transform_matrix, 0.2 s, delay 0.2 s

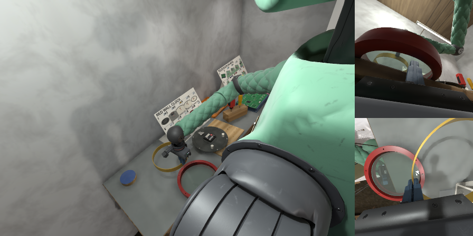R 533 -53 134, -3 0 -100, 100 3 -3, 2. L 379 -92 4, 46 -13 88, -27 -96 0, 0. Base. Camera 68 314 888, 61 -52 -60, -72 -67 -16
right matrix: -0.030 0.999 -0.026 0.533 1.000 0.030 -0.003 -0.053 -0.002 -0.026 -1.000 0.134; gripper: 0.002
left matrix: -0.846 -0.267 0.461 0.379 0.232 -0.964 -0.131 -0.092 0.479 -0.003 0.878 0.004; gripper: 0.000
base: 0.000 0.000 0.000

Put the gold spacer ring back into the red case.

right matrix: -0.078 0.994 -0.072 0.425 0.997 0.078 -0.006 -0.071 -0.001 -0.072 -0.997 0.143; gripper: 0.000
left matrix: -0.846 -0.267 0.462 0.379 0.233 -0.964 -0.130 -0.092 0.480 -0.003 0.877 0.004
